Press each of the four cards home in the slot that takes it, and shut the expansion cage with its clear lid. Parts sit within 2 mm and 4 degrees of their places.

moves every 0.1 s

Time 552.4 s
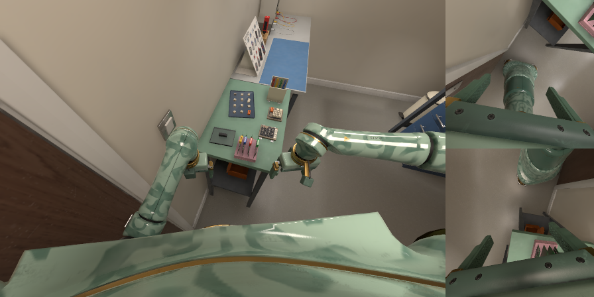C557 R557641312500600500400500490110e618562281 L472644310500600499599500510110e445611247 E494557

hold
R500492500
R500481500
R500472500
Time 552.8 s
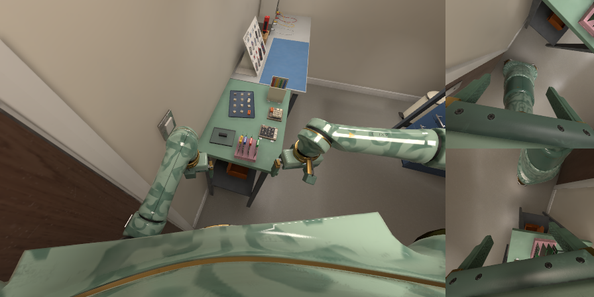C557 R557635312500600500400500490110e619560281 L472644310500600499599500510110e445611247 E494557

R499465500
R499460500
R500458500
R500458500
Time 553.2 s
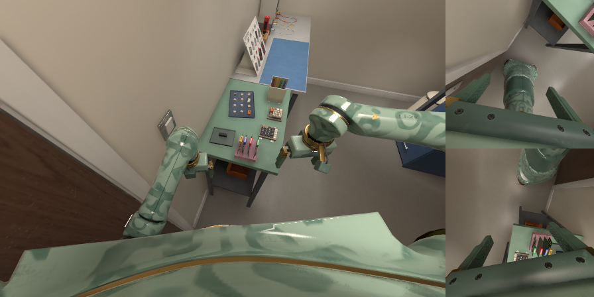C557 R557617312500600501400500490110e622553281 L472644310500600499599500510110e445611247 E494557

R500460500
R500464500
R500470500
R500480500
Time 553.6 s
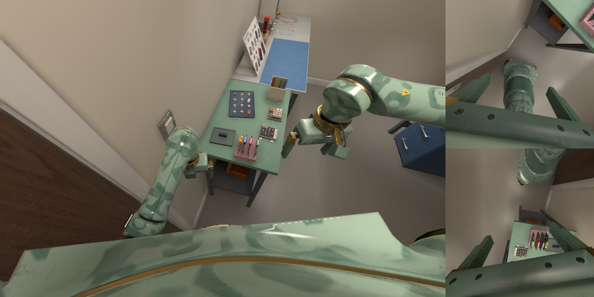C557 R557603312500600500400500490110e623546281 L472644310500600499599500510110e445611247 E494557

hold
hold
R499500500
Le496500501
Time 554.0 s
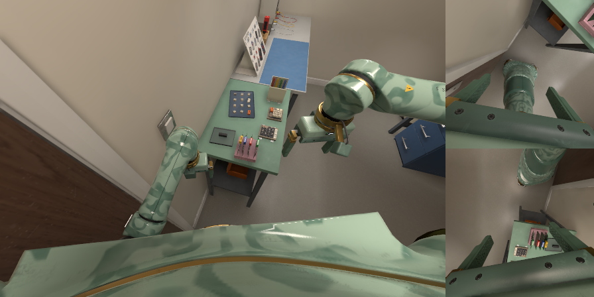C557 R557602312500600500400500490110e623545281 L472644310500600499599500510110e444611247 E494557

Le490500504
hold
hold
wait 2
B500499501
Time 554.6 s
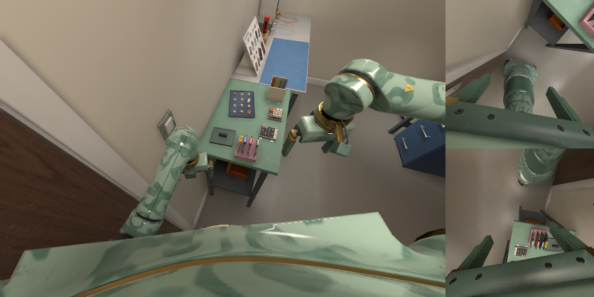C557 R557602312500600500400500490110e623545282 L472644310500600499599500511110e442611248 E494557

B499497503
B498494505
B498491507
L501499499 B498488509
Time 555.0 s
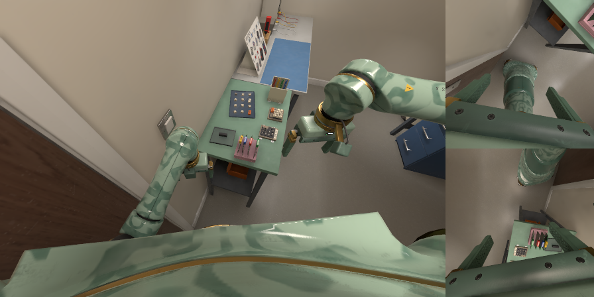C557 R557601312500600500400500490110e623545282 L472644310500600499599500510110e442611248 E494557

B497486512
R501500500 B496483514
B495480516
B495478518
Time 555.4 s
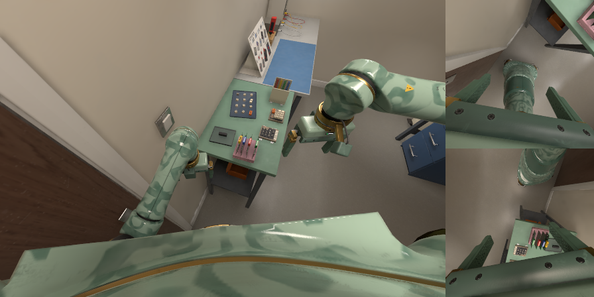C557 R557601312500600500400500490110e623545281 L472644310500600499599500510110e443611248 E494557

B494475521
B494473522
B493471524
B493469526
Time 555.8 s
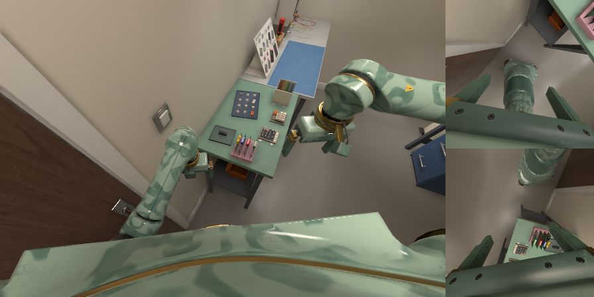C557 R557602312500600500400500490110e623545281 L472644310500600499599500510110e442611248 E494557

B493466528
B492465528
B492464530
B492462531
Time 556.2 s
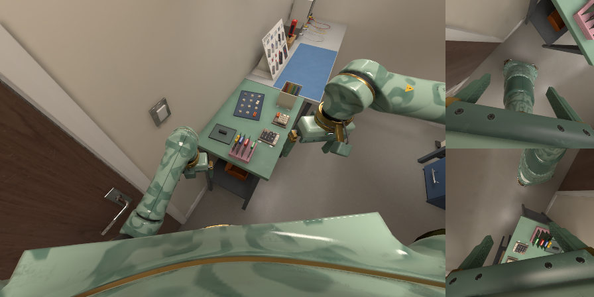C557 R557602312500600500400500490110e623545282 L472644310500600499599500510110e442611248 E494557

B491460532
B491459533
B491459534
B491458535
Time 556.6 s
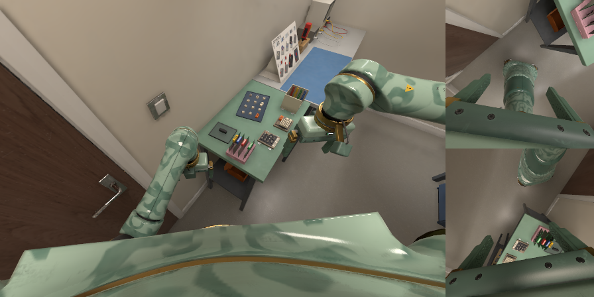C557 R557602312500600500400500490110e623545282 L472644310500600499599500510110e442611248 E494557

B491457536
B491456536
B491457535
B491456535
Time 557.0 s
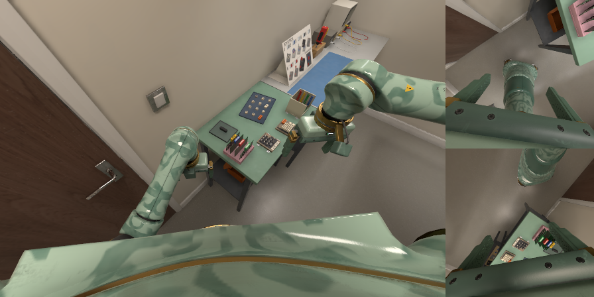C557 R557602312500600500400500490110e623545282 L472644310500600499599500510110e442611248 E494557

B491457535
B490457535
B491459534
B491459534
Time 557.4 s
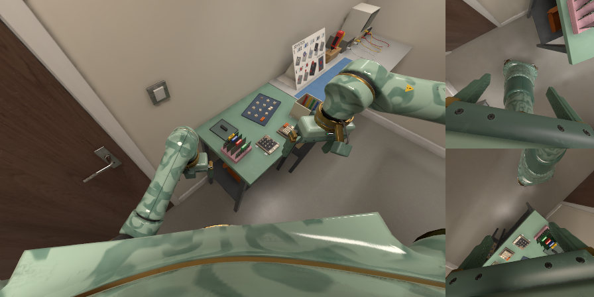C557 R557602312500600500400500490110e623545282 L472644310500600499599500510110e442611248 E494557

B491459534
B491460533
B492462531
B492463530
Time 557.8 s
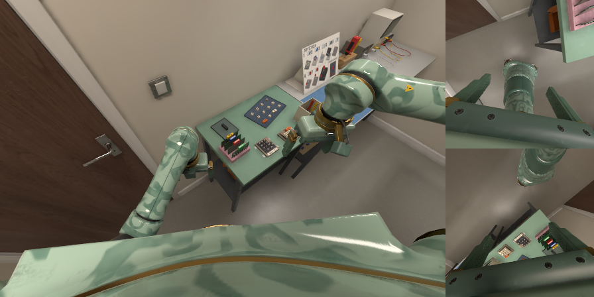C557 R557602312500600500400500490110e623545282 L472644310500600499599500510110e442611248 E494557

B492465529
B493467527
B493468526
B493471524
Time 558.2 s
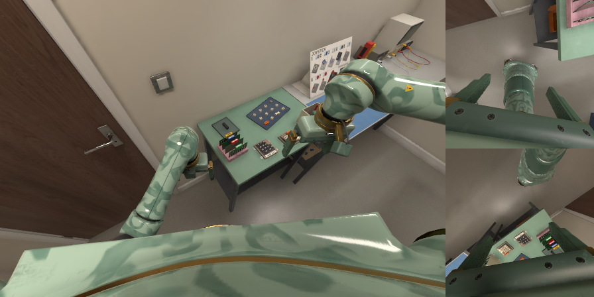C557 R557602312500600500400500490110e623545282 L472644310500600499599500510110e442611248 E494557

B494473522
B495475520
B495477519
B495480517
